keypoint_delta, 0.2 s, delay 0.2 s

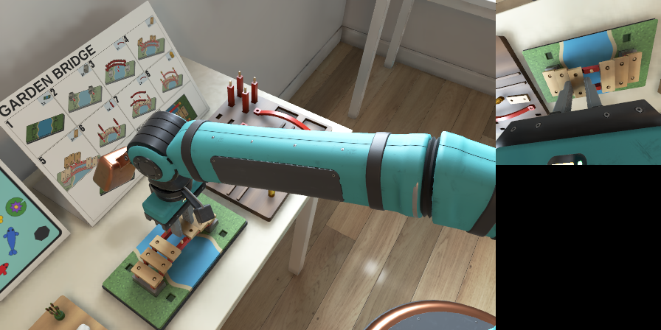R -129 703 411, 0 100 -1, -55 0 -83, 23. Camera 786, -1 79 62, 100 1 0

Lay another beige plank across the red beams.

R500502500509499512492499487
